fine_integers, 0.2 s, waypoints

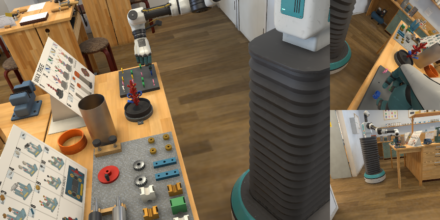R 328 -595 921, 0 0 -100, 42 91 0, 14, tips 15 26 124, 15 67 125, 6 44 74, -10 40 66, -21 39 59. Base. Camera 881 629 1657, -34 -72 -60, -83 53 -16
32807,-59495,92084,6674,30679,-5,1373,1497,2646,12409,1507,6680,12546,627,4358,7416,-981,4042,6570,-2138,3903,5923,0,0,0

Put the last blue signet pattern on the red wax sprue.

32811,-59360,91471,6603,30685,-31,1336,1494,2649,12409,1463,6712,12549,620,4343,7338,-983,4043,6557,-2125,3916,5895,-5,2,0
